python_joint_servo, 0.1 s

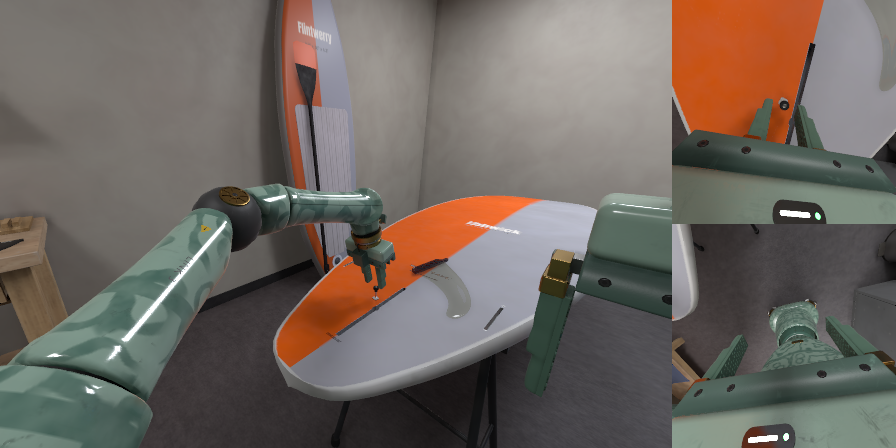R joints 146 10 -86 91 -93 122 -137, 412 11 1096, 0 0 -100, 0 -100 0, 110. L joints -46 139 46 57 140 -75 27, 707 427 906, 29 0 -96, 0 -100 0, 32. Torso joints 169. Camera 213 66 1245, 67 68 -30, 71 -70 0
right.servo_j([2.551, 0.178, -1.504, 1.595, -1.624, 2.132, -2.385])
right.gripper.move(0.110)
left.servo_j([-0.810, 2.426, 0.804, 0.997, 2.439, -1.309, 0.479])
left.gripper.move(0.032)
torso.move(0.169)

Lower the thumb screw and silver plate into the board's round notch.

left.servo_j([-0.841, 2.436, 0.806, 0.982, 2.432, -1.283, 0.467])
left.gripper.move(0.026)
